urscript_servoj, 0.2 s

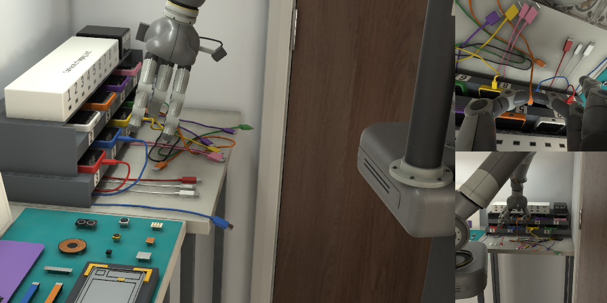R joints -9 41 67 106 -56 54 -99, 323 520 958, -2 28 -96, -100 5 3, 4, tips 0 -15 159, 30 100 174, 0 12 161, -30 98 175. Torso joints 708. Base. Camera -944 607 1415, 90 -17 -39, -17 -99 4
servoj([-0.1614, 0.7128, 1.1637, 1.8482, -0.9811, 0.9463, -1.7329])
rq_move(248)
set_thumb([0.000, -0.015, 0.159])
set_index([0.030, 0.100, 0.174])
set_middle([0.000, 0.012, 0.161])
set_ring([-0.030, 0.098, 0.175])
set_torso([0.708])
set_base([0.000, 0.000, 0.0000])

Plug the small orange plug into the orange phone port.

servoj([-0.2338, 0.6944, 1.0920, 1.8016, -1.0294, 0.9494, -1.5698])
rq_move(255)
set_thumb([0.000, -0.001, 0.149])
set_index([0.030, 0.096, 0.176])
set_middle([0.000, -0.011, 0.146])
set_ring([-0.030, 0.095, 0.176])
set_base([0.000, 0.000, 0.0002])
